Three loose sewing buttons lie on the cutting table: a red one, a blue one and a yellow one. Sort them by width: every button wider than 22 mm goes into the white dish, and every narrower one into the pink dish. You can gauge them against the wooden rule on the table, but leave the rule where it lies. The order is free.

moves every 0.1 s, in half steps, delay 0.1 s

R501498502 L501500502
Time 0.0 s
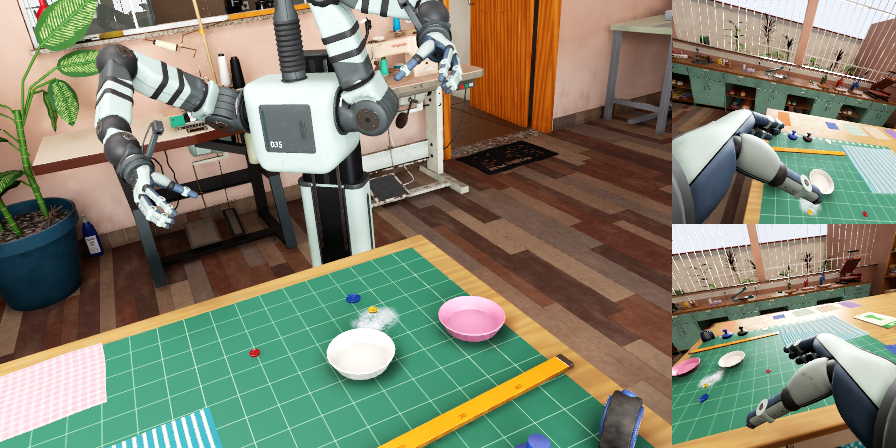C527 R417592473583554484485495401081t513490603i518589604m503590605r489590602e366540567 L532549483438549439430501572080t513510603i518411604m503411605r489410602e492512558

Lm500501500
Li498500500m500516499r500509501
Li496500500m500537488r500536496
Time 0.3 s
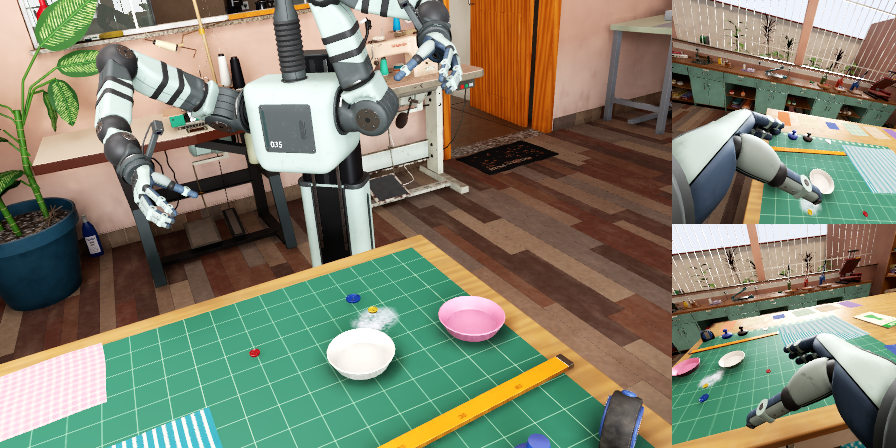C527 R417592473583553484485495401081t513490603i518589604m503590605r489590602e366540567 L532550483438549439430501572080t513510603i518411604m503412605r489410602e492512558

Li496500500m501547468r502554473
Li497500500m502535463r502544457
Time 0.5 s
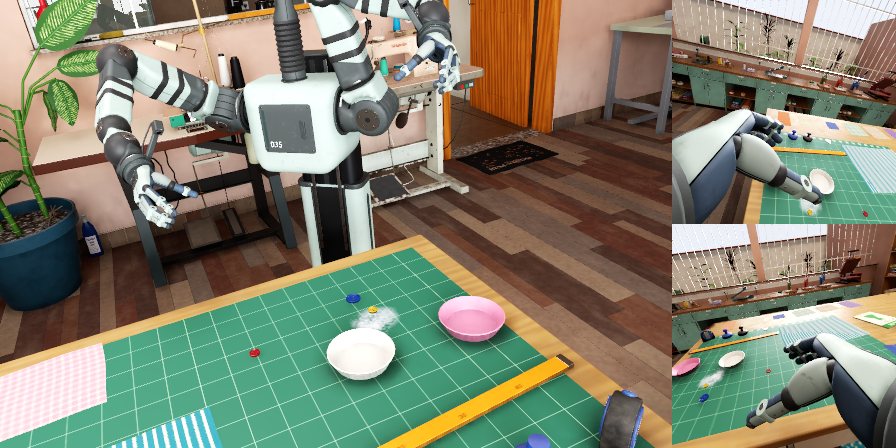C527 R417592473583553484485495401081t513490603i518589604m503590605r489590602e366540567 L532550483438549439430501572073t513510603i515411604m503439599r489435602e492512558

Lr502520462
hold
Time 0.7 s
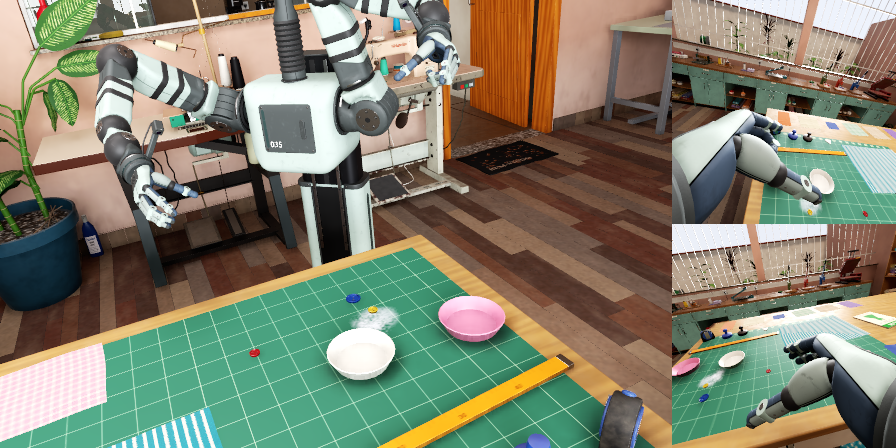C527 R417592473583553484485495401081t513490603i518589604m503590605r489590602e366540567 L532550483438549439430501572061t513510603i513411604m505462572r491466569e492512558

Lm500501494r500501494
Lm500500496r500499496
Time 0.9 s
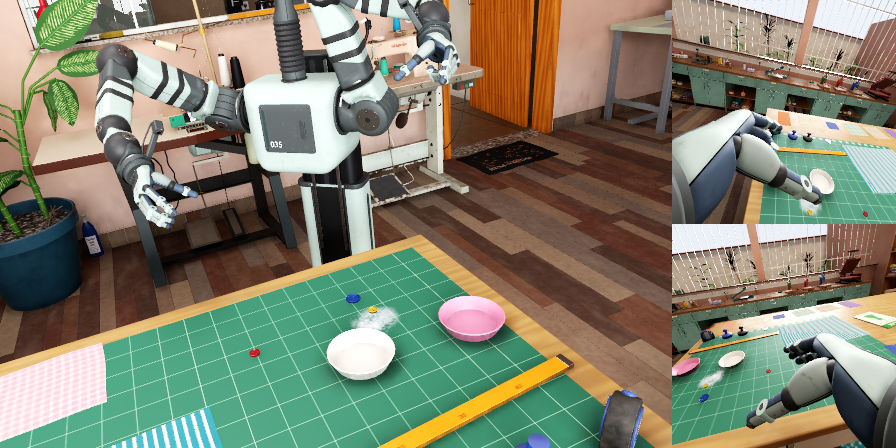C527 R417592473583553484485495401081t513490603i518589604m503590605r489590602e366540567 L532550483438549439430501572060t513511603i513411604m505464566r491467559e492512558

L498506499501502498500t500497501i500503501
L493518494501502496500t500493501i500507501
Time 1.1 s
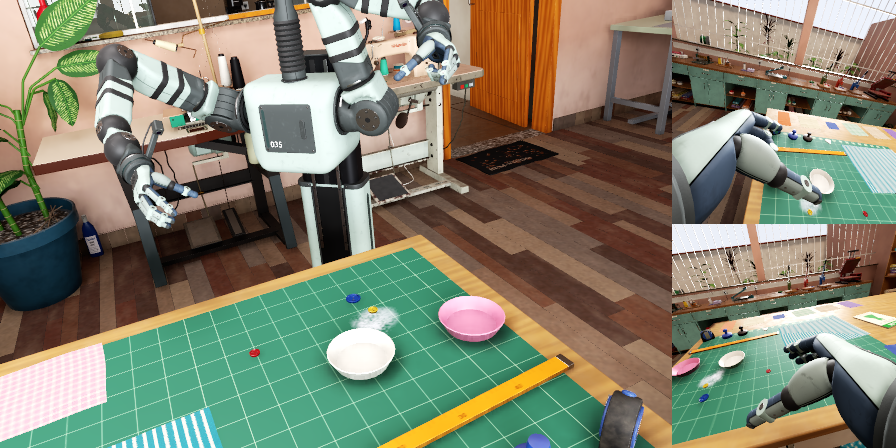C527 R417592473583553484485495401081t513490603i518589604m503590605r489590602e366540567 L532550483438549439430501572060t513511603i513411604m505464563r491467557e492512558

L488536484504506493500t500491499i500509498
L484554475507508489500t500490494i500510493
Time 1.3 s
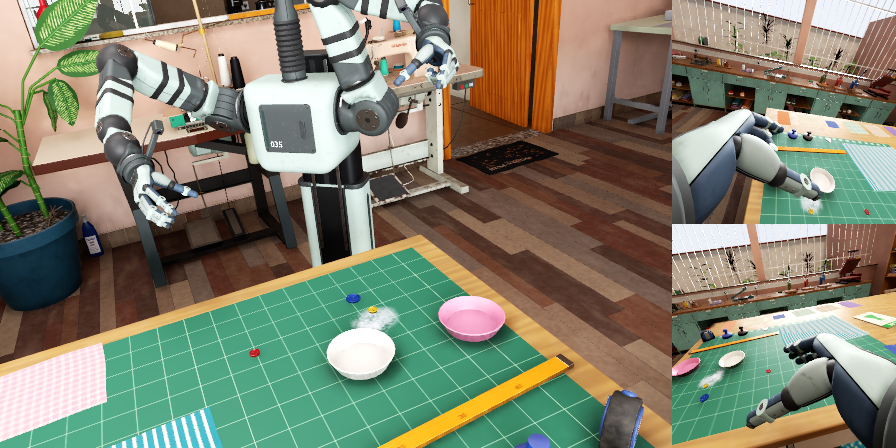C527 R417592473583553484485495401081t513490603i518589604m503590605r489590602e366540567 L531552482438550440431502573053t513506604i513417605m505464563r491466556e492512557

L479570470509510488500t500489489i500509489
L474580464510512486500t500489488i500509489
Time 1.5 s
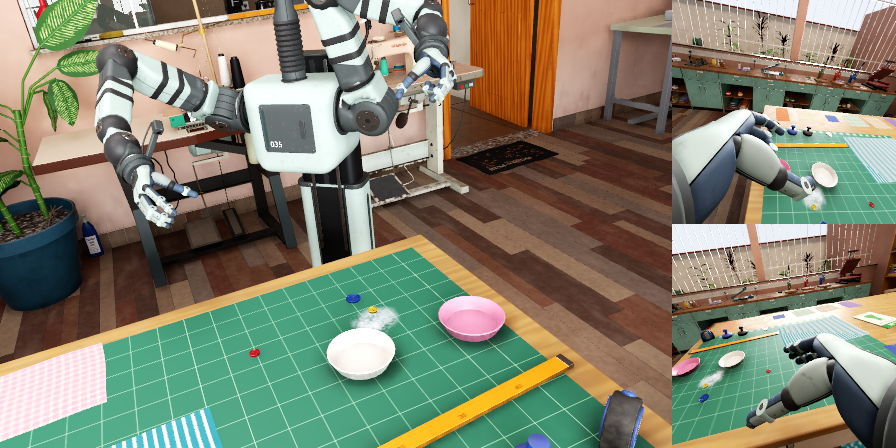C527 R417592473583553484485495401081t513490603i518589604m503590605r489590602e366540567 L529559479438555443434503575042t513499601i513424600m505464563r491466556e492513553

L472584464510512484500t500490491i500509493e494520430
L472584464510512484500t501490496i501510497e497518439
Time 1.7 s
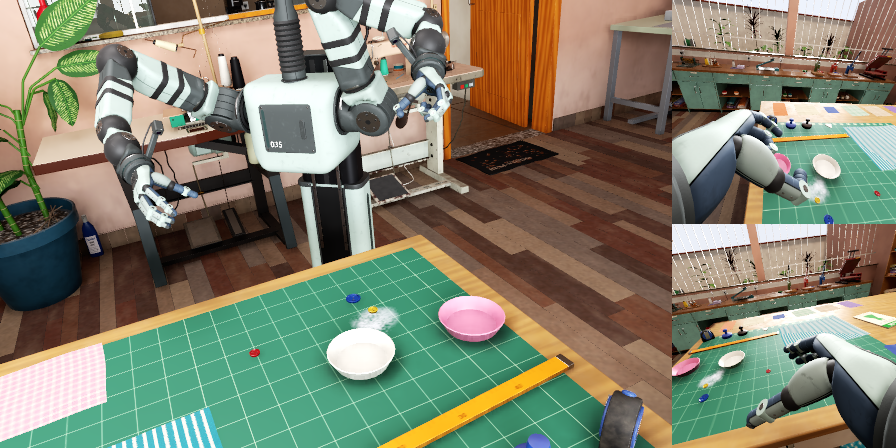C527 R417592473583554484485495401081t513490603i518589604m503590605r489590602e366540567 L526568475439560449438503578032t513491593i513430593m505464563r491466556e492514548

L470584463510512484500t501490498i501510499e501518449
L470586463510512484500t500496500i500505500
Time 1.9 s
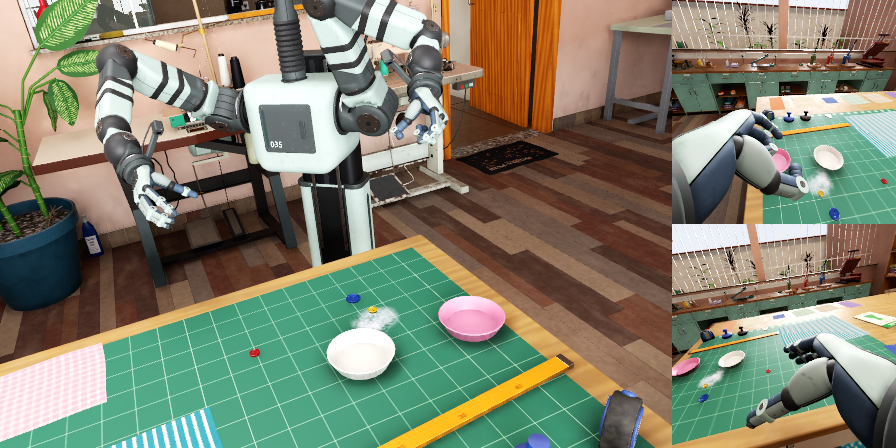C527 R417592472583554484485495401081t513490603i518589604m503590605r489590602e366540567 L523577471440565454441504581023t513486591i514436592m505464563r491466556e491516541

L472586464511512482500i500504500
L471586461511514482500
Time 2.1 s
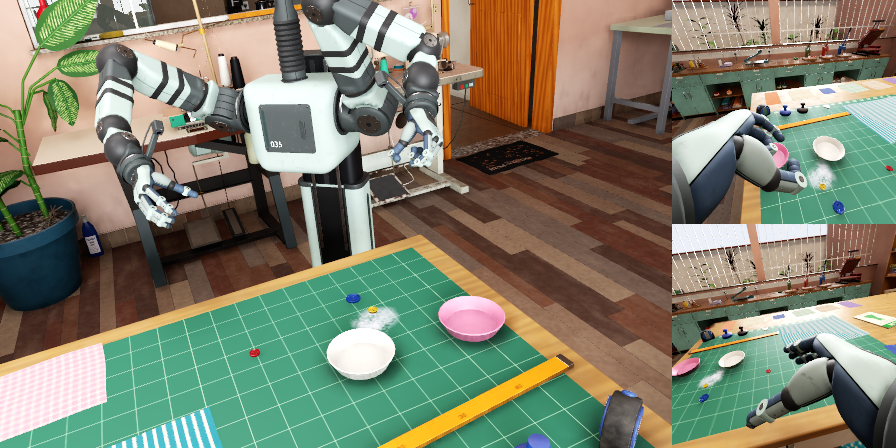C527 R417592473583554484485495401081t513490603i518589604m503590605r489590602e366540567 L520586467442571459445504584018t514482591i514440592m505464563r491466556e491518536

L471586461510514484500t500499500
L470586465510512484500t501496500i500501500
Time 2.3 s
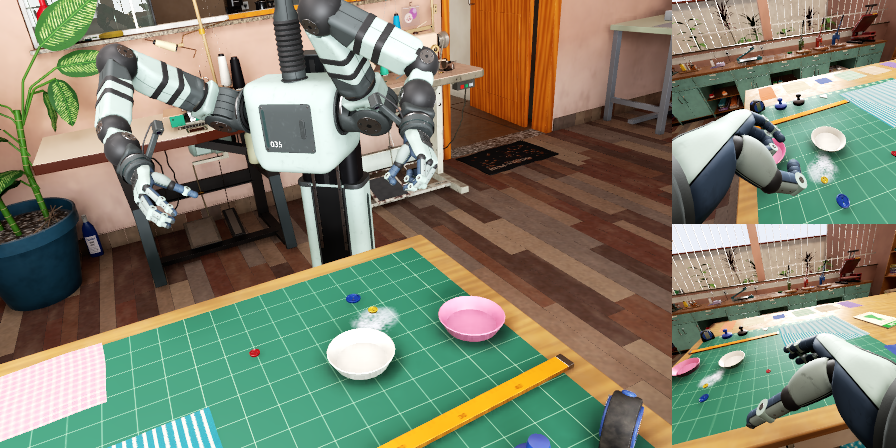C527 R417592473583554484484495401081t513490603i518589604m503590605r489590602e366540567 L517595463445576465450504587018t513483591i514442592m505464563r491466556e490522529

L471586468508512484500t500498499i500503499m500500499r500500499e463562443
L469586469508512484500t500494498i501508497m500500497r500500498
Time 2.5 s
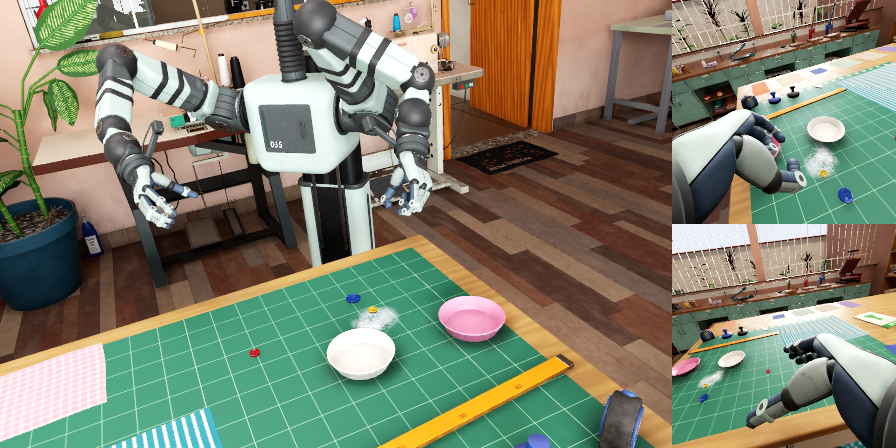C527 R417592473583554484485495401081t513490603i518589604m503590605r489590602e366540567 L514607458449581472455503589014t514480591i514442591m505464563r491466556e486530520

L466586470510512484500t500499500i500499500m500500499r500501500
L466586472510512484500i500497501m500500501r500500501e476544473
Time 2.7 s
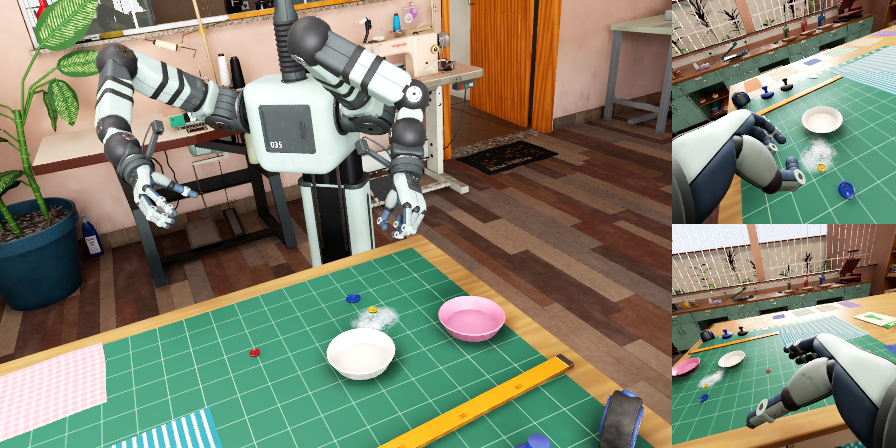C527 R417592473583554484484495401081t513490603i518589604m503590605r489590602e366540567 L510616455453585477460502591010t514478590i515446590m505464561r491466555e482537515

L467582475510512484500e495526480
L470576480508510486500e503518482
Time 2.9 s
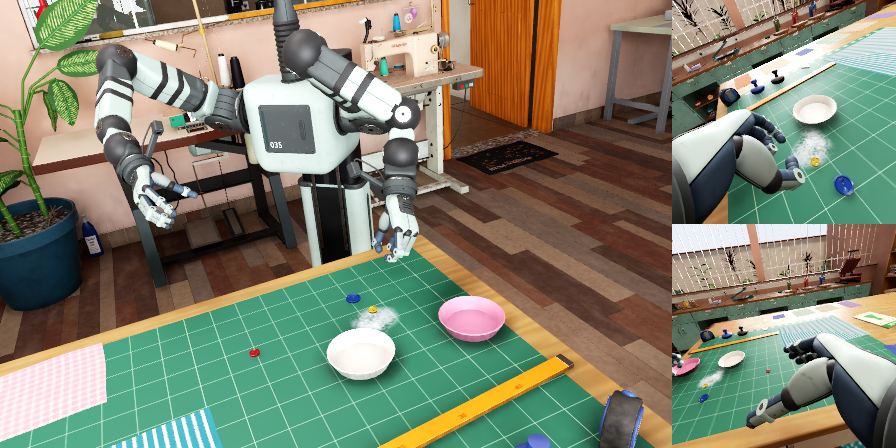C527 R417593472583553484484495401081t513490603i518589604m503590605r489590602e366540567 L507623453456588481463501593013t514479591i515443591m505464562r491466556e481539514

L476560488505508489500e504514485
L481542493e509508488
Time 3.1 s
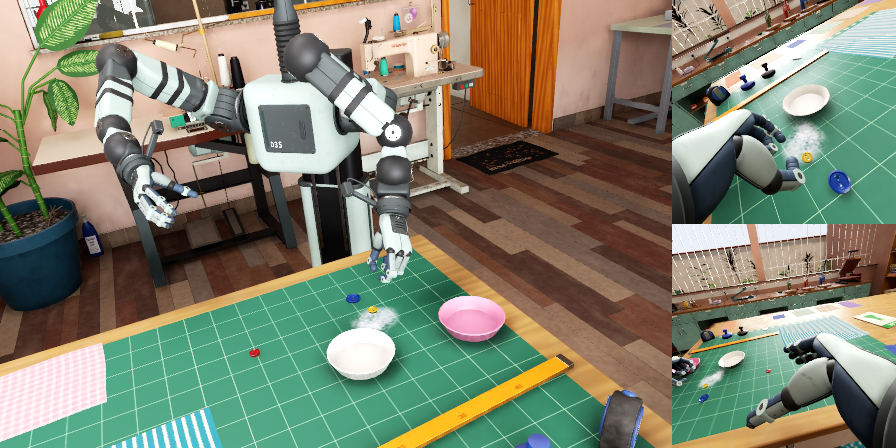C527 R417592473583554484485495401081t513490603i518589604m503590605r489590602e366540567 L504631451459590485466500594013t514479591i515442591m505464562r491466556e482540512

L488524497501502496500e508504492
hold
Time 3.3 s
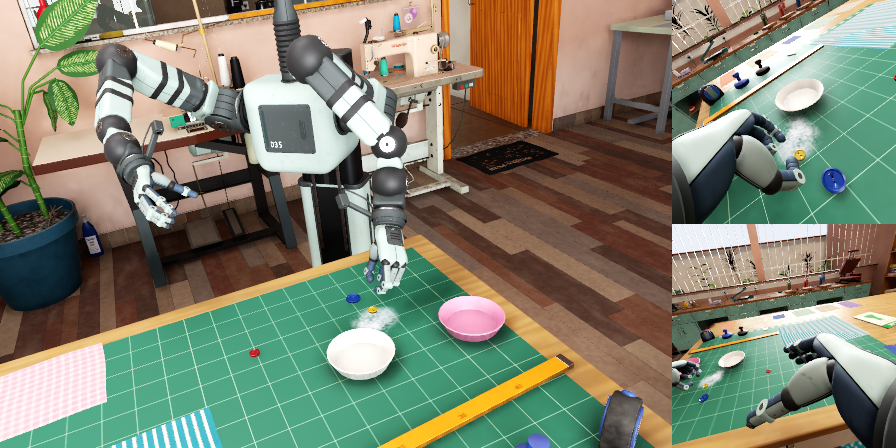C527 R417592473583554484485495401081t513490603i518589604m503590605r489590602e366540567 L503635450460591486467500595014t514479591i515442591m505464563r491466556e483541511

hold
L501498502
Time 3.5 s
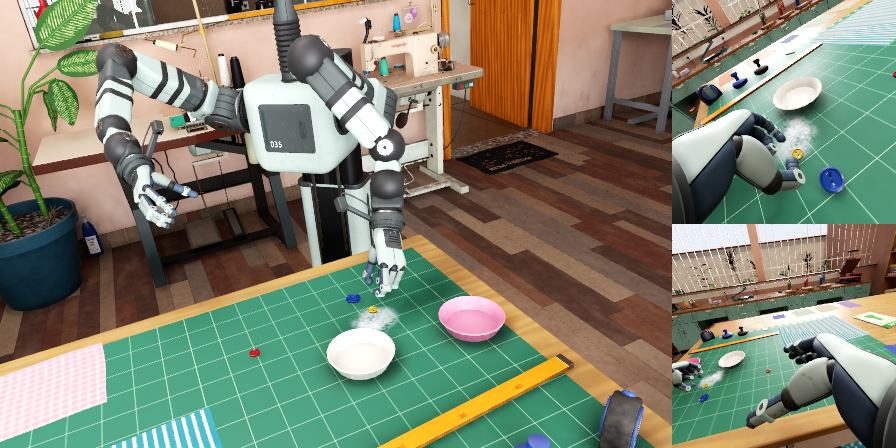C527 R417592473583553484485495401081t513490603i518589604m503590605r489590602e366540567 L502636450461591487468500595014t514479591i515442591m505464563r491466556e483541510

hold
hold
L501498502
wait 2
L499510496
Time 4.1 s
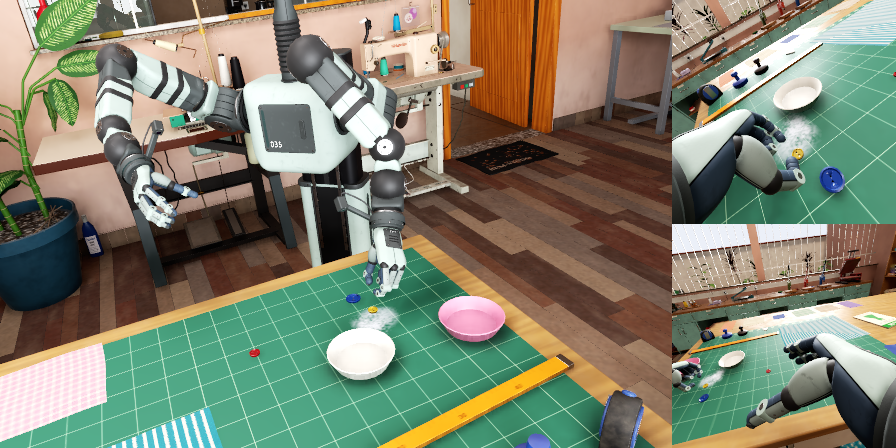C527 R417592473583553484485495401081t513490603i518589604m503590605r489590602e366540567 L503636450461591487468500595014t514479591i515442591m505464563r491466556e483541510

L499524487
L498538485
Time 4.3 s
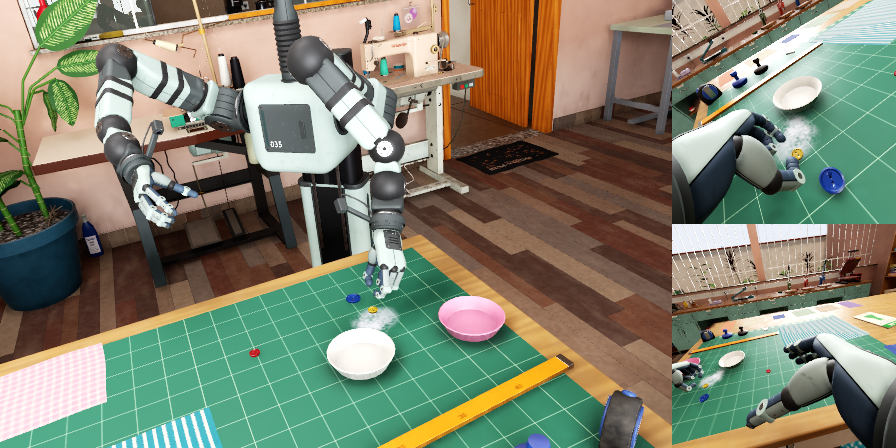C527 R417592473583553484485495401081t513490603i518589604m503590605r489590602e366540567 L502637449461591487468500595014t514479591i515442591m505464563r491466556e483541510

L499540489
L499530496
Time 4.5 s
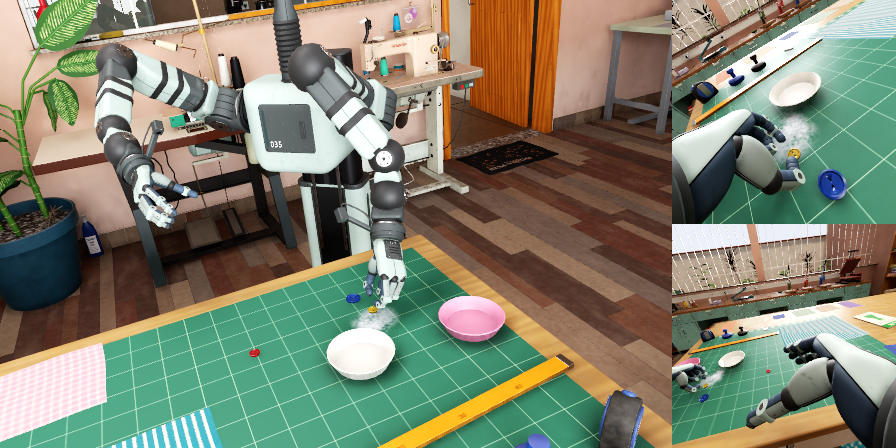C527 R417592472583554484485495401081t513490603i518589604m503590605r489590602e366540567 L502643447461591487468500595014t514479591i515442591m505464563r491466556e483546507

L500518500
hold
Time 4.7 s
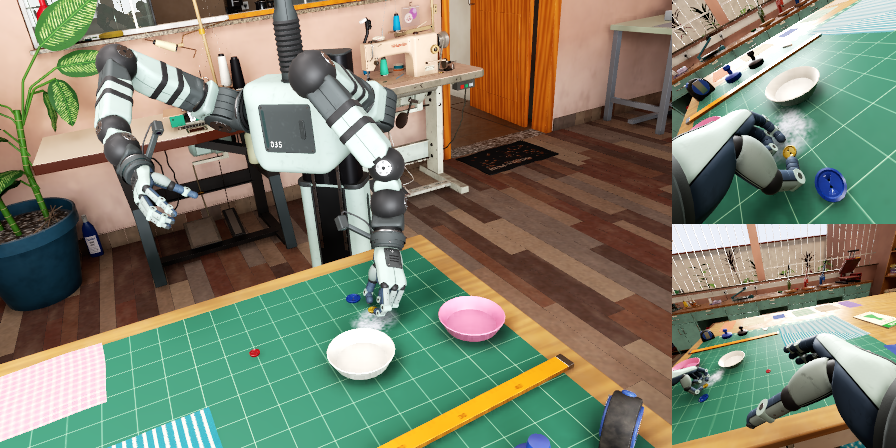C527 R417593472583554484485495401081t513490603i518589604m503590605r489590602e366540567 L502644447461591487468500595014t514479591i515442591m505464563r491466556e484547506

hold
hold
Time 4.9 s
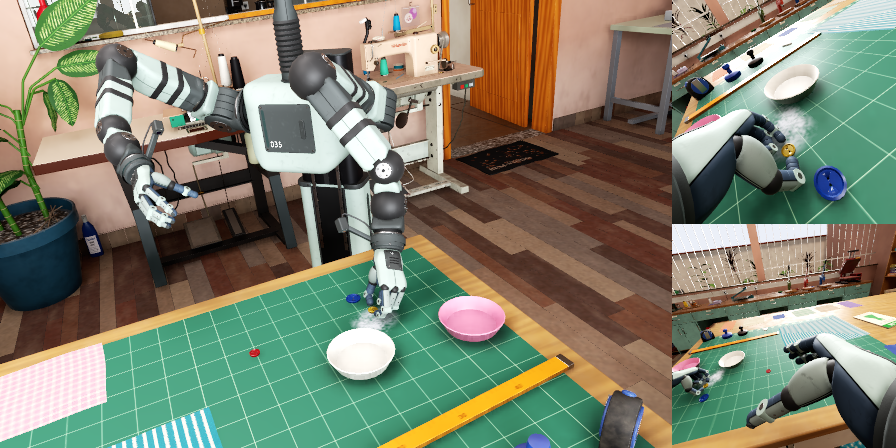C527 R417592473583554484485495401081t513490603i518589604m503590605r489590602e366540567 L502645447461591487468500595014t514479591i515442591m505464563r491466556e484548505

L500500500t501498500i500502500
L498502499t501495500i500505500
hold
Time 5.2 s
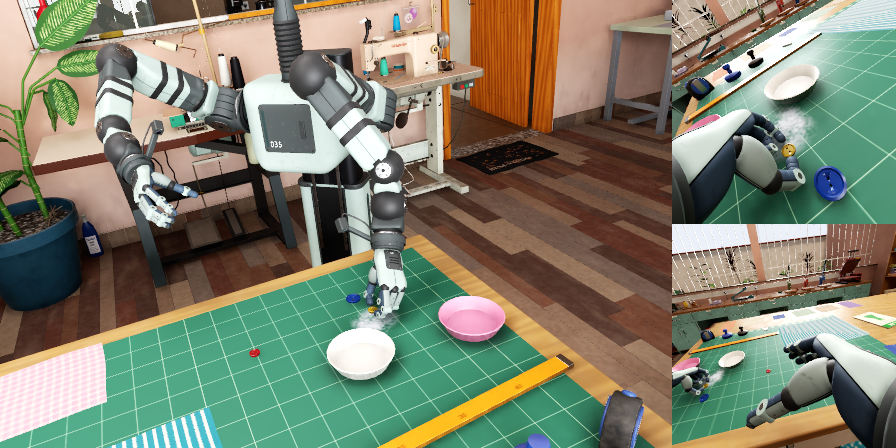C527 R417592473583553484485495401081t513490603i518589604m503590605r489590602e366540567 L502645447461591487468500595013t514479591i515442591m505464563r491466556e484548505

Li500505500
L501500502i501505500
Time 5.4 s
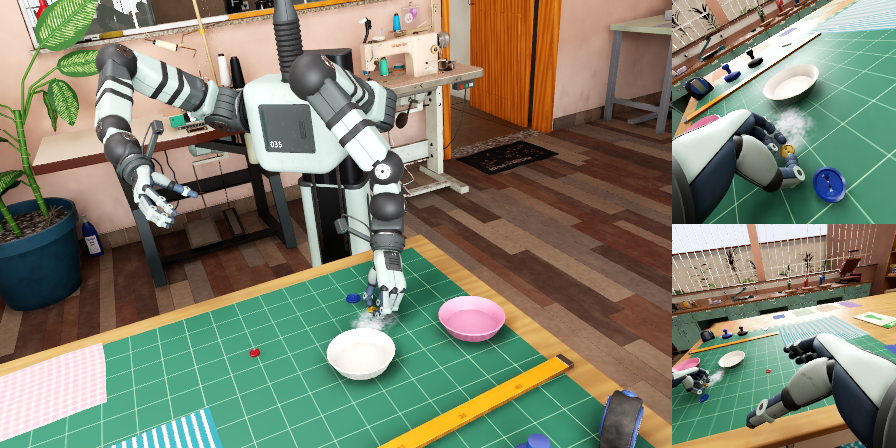C527 R417592473583553484485495401081t513490603i518589604m503590605r489590602e366540567 L502645447461591487468500595008t515476591i515446592m505464562r491466556e483548505

Lt500498500i501505500
Lt499502499i500501499
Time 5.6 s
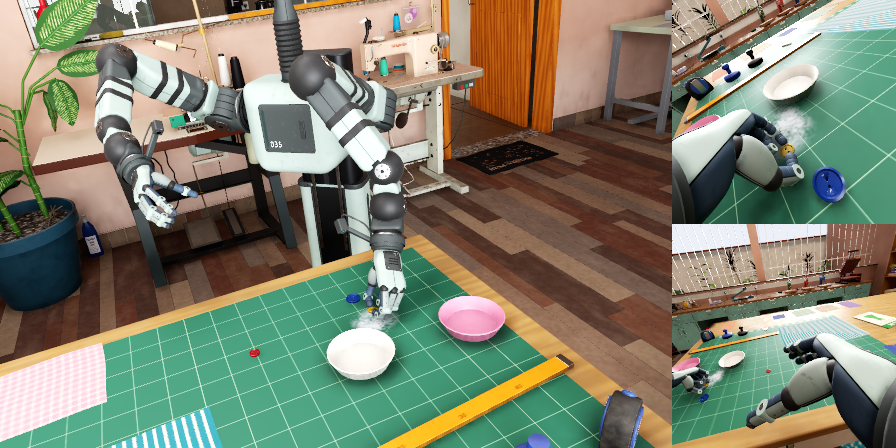C527 R417592473583553484485495401081t513490603i518589604m503590605r489590602e366540567 L502645447461591487468500595006t515475591i515448592m505464562r491466556e483548505

Lt500499498i500502498m500500498r500500498
Lt500498498m500500497
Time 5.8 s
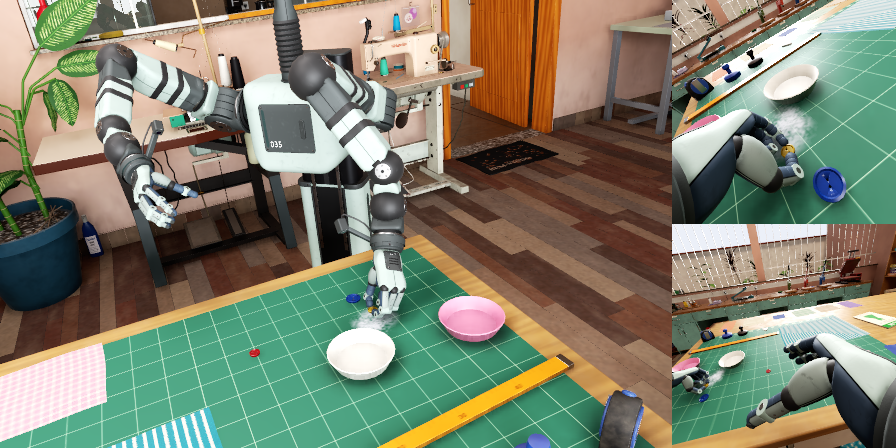C527 R417592473583553484485495401081t513490603i518589604m503590605r489590602e366540567 L502645447461591487468500595006t515475591i515449592m505464562r491466556e483548505

L499490502t500496499i500503499r500500497
L501478502499498502500m500500497
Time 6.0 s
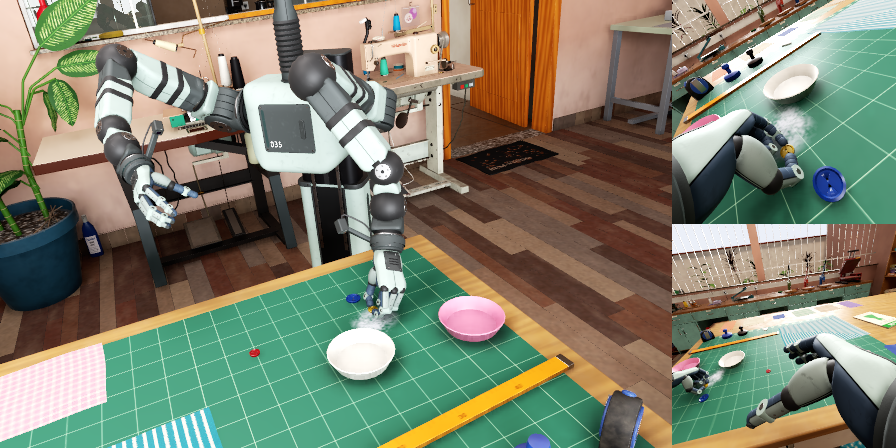C527 R417592473583553484485495401081t513490603i518589604m503590605r489590602e366540567 L502646447461591487468500595006t515475590i515449591m505464561r491466554e483548505

L504454501499494502500t500499500i500502500m500500497r500500498
L511436499500488500500r500500498
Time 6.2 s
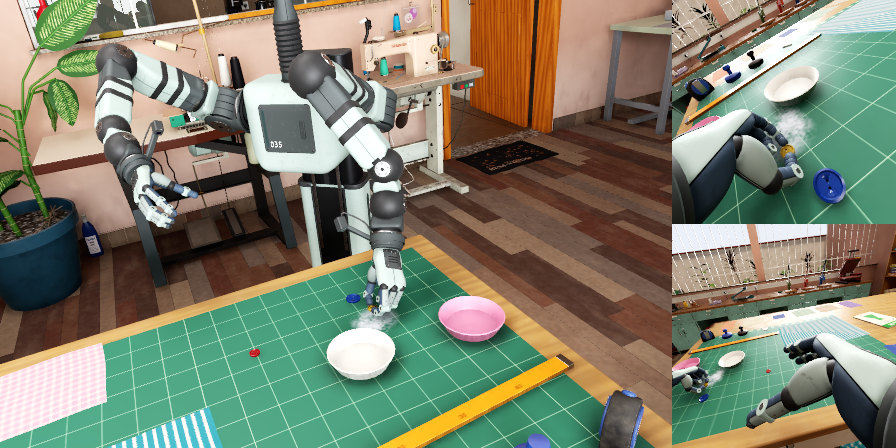C527 R417592473583553484485495401081t513490603i518589604m503590605r489590602e366540567 L502643447461591486467500594006t515475590i515449591m505464559r491466553e483545507

L533432486500478500500
L559446474500468500500t500497499i500503499e500482515
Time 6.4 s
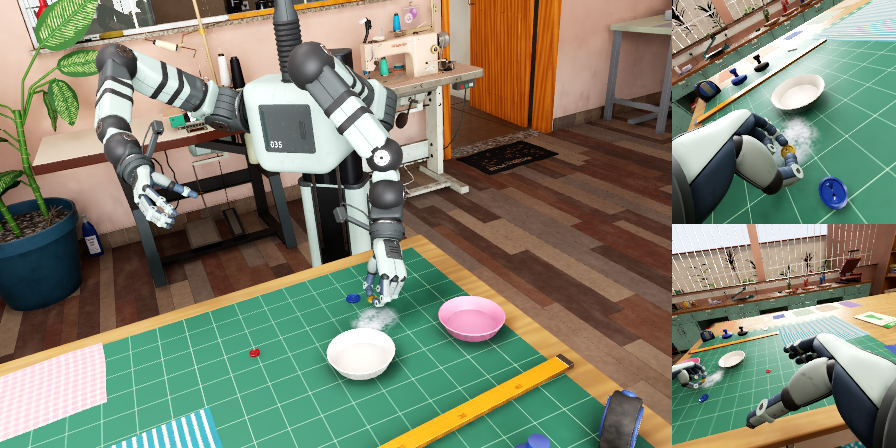C527 R417592473583554484485495401081t513490603i518589604m503590605r489590602e366540567 L502637446461591485464500593006t515475590i515449592m505464557r491466552e483542509

L581468461500462500500
L590488456500460500500
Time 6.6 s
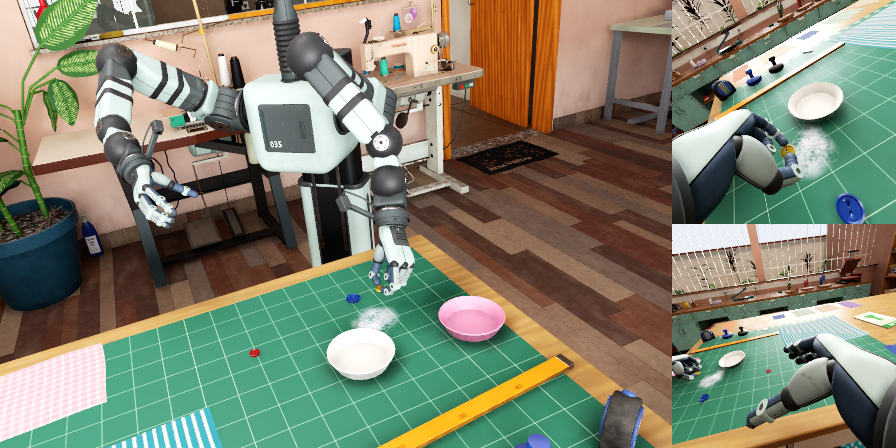C527 R417592473583553484485495401081t513490603i518589604m503590605r489590602e366540567 L510630443464591480451500587006t515475590i515449592m505464557r491466551e484540511

L595502455500460500500
L594506457498460499500
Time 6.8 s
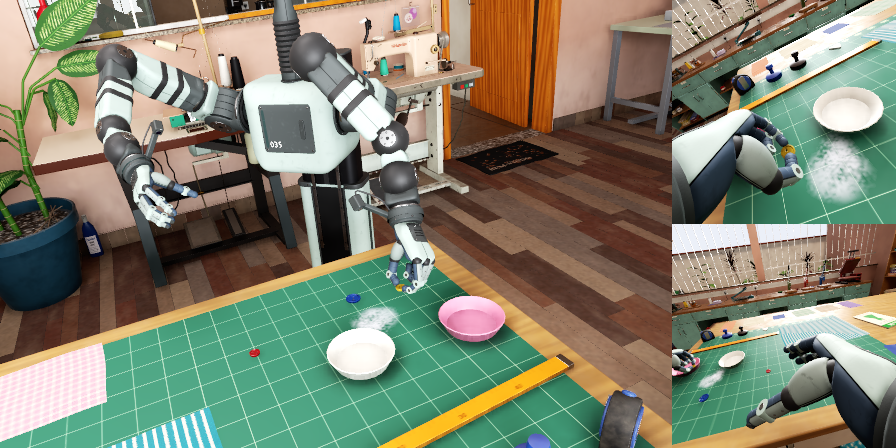C527 R417592473583553484485495401081t513490603i518589604m503590605r489590602e366540567 L517630439466591476441500581006t515475590i515449592m505464557r491466551e486540509

L587516461498462499500
L575524466498466501500
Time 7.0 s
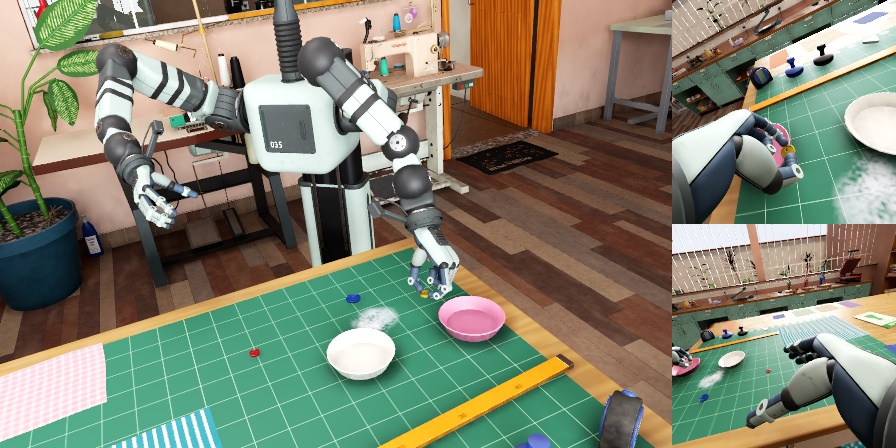C527 R417592472583554484485495401081t513490603i518589604m503590605r489590602e366540567 L527631434470591471430500572006t515475590i515449592m505464557r491466551e489543506

L554528475500476500500e518540470
L533524486500486500500
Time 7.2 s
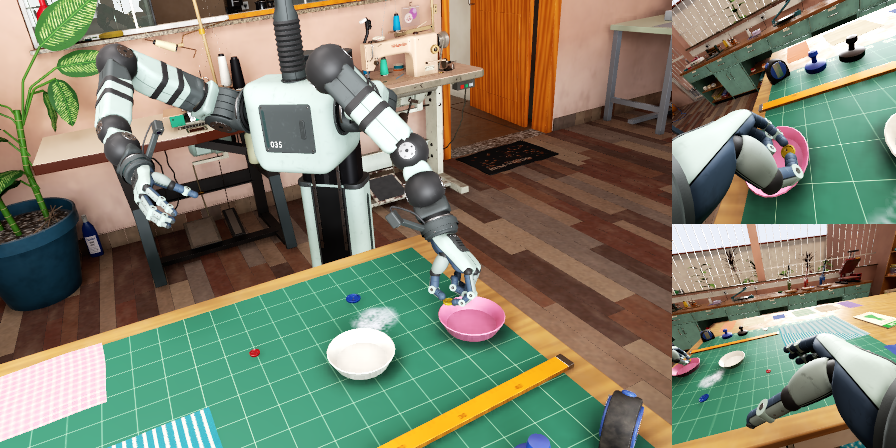C527 R417592473583554484485495401081t513490603i518589604m503590605r489590602e366540567 L536633430473590467422500563006t515475590i515449592m505464557r491466551e493546503

L514512495
L504502501498498499500
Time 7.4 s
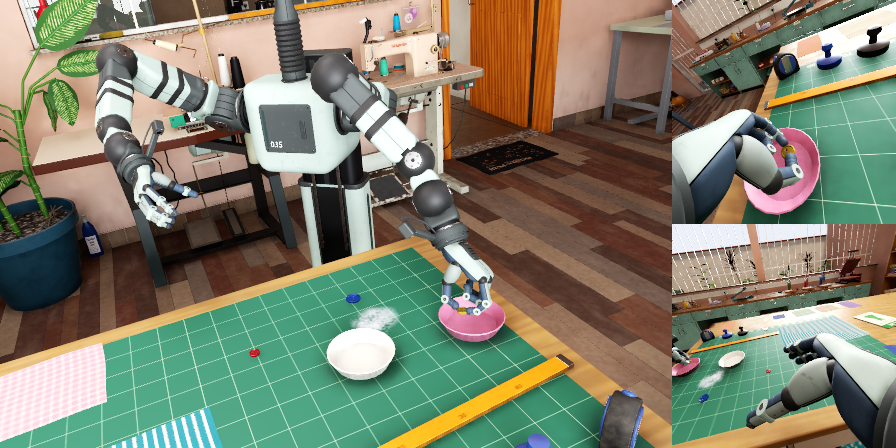C527 R417592472583554484485495401081t513490603i518589604m503590605r489590602e366540567 L540636428475591466419499558006t515475590i515449592m505464557r491466551e494549500

hold
hold
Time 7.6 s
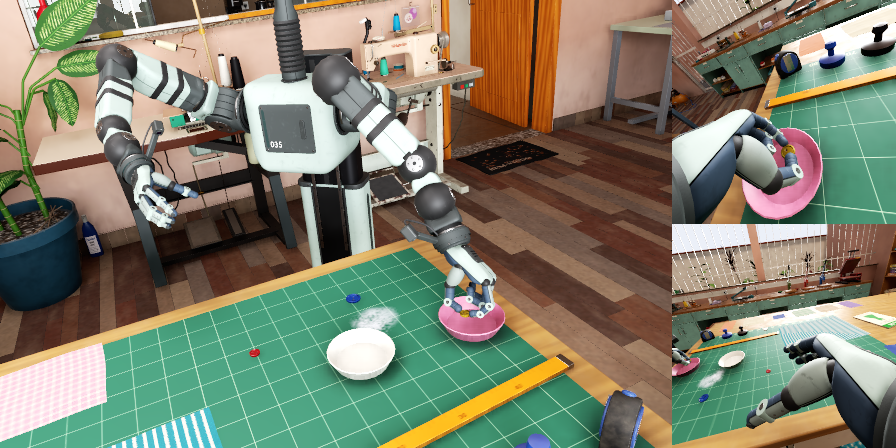C527 R417592472583554484485495401081t513490603i518589604m503590605r489590602e366540567 L540636427475590465418500557006t515475590i515449592m505464557r491466551e494550500

hold
hold
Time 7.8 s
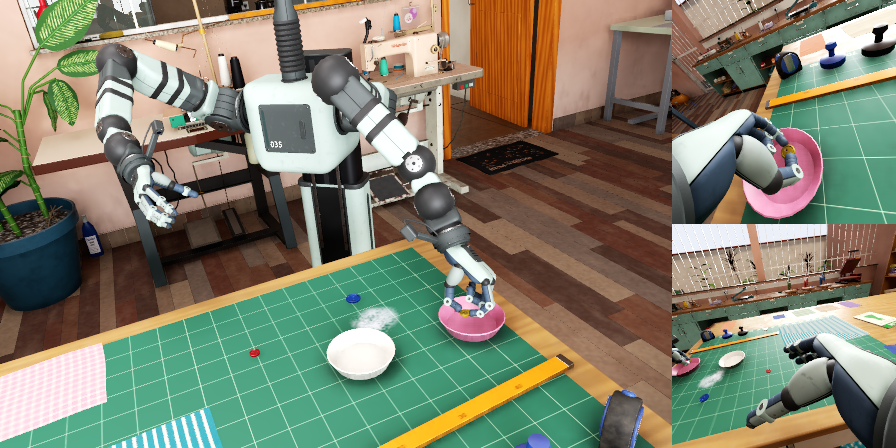C527 R417592473583554484485495401081t513490603i518589604m503590605r489590602e366540567 L540636427475590465418500557006t515475590i515449592m505464557r491466551e494550500

hold
L498498501
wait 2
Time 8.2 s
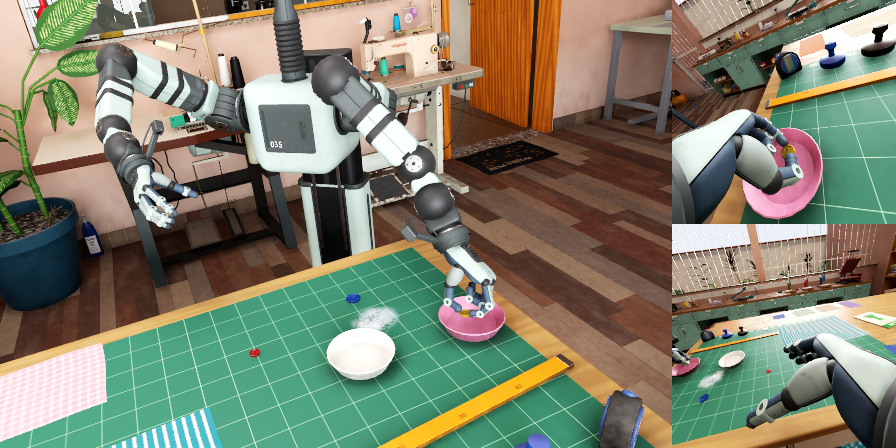C527 R417592473583554484485495401081t513490603i518589604m503590605r489590602e366540567 L540637427475590465418500557006t515475590i515449592m505464557r491466551e494550500

hold
L500510500
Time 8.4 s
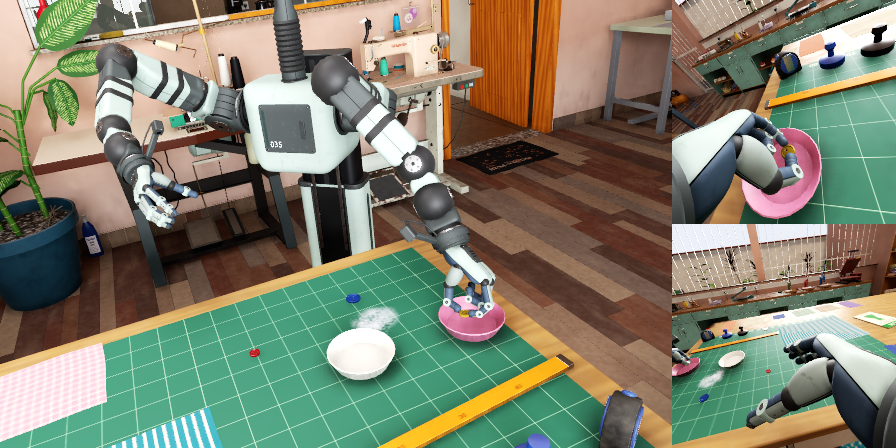C527 R417592473583554484485495401081t513490603i518589604m503590605r489590602e366540567 L540636427475590465418500557006t515475590i515449592m505464557r491466551e494550500

L500522500
L500530500
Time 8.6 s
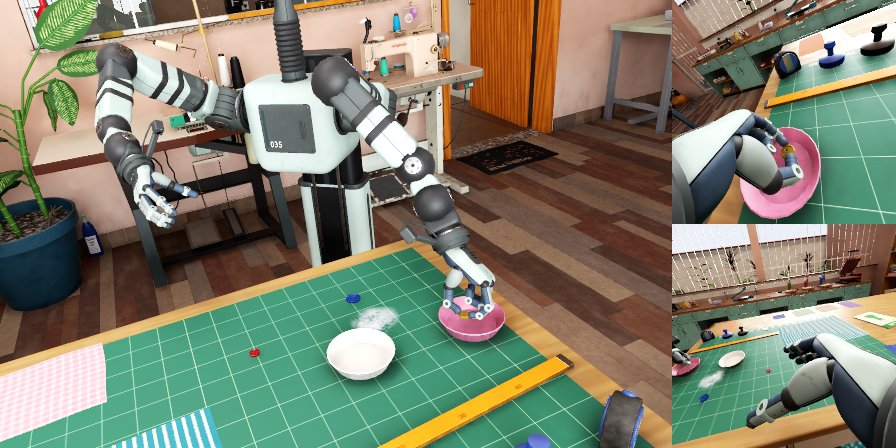C527 R417592473583554484485495401081t513490603i518589604m503590605r489590602e366540567 L540638427475590465418500557006t515475590i515449592m505464557r491466551e494550500

L500530500
L500522500
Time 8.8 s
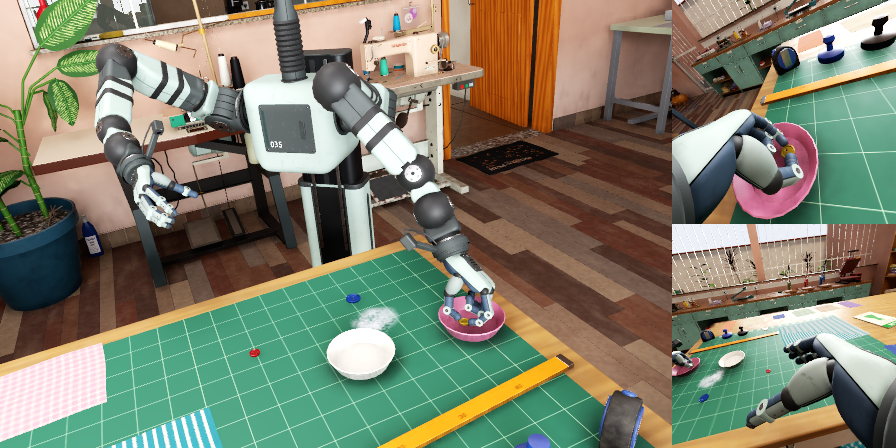C527 R417592473583554484485495401081t513490603i518589604m503590605r489590602e366540567 L540641427475590465418500557006t515475590i515449592m505464557r491466551e494553499

L499514502
hold
